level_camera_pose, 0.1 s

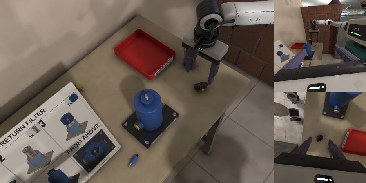R 131 729 515, 0 100 0, -75 0 66, 75. L -121 567 72, 62 20 76, 78 -11 -61, 128. Camera 1695, -10 84 53, 99 12 0
R533682379500600500425500566075 L470642268562520576578489439128

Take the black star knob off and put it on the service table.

R535686383500600500434500575075
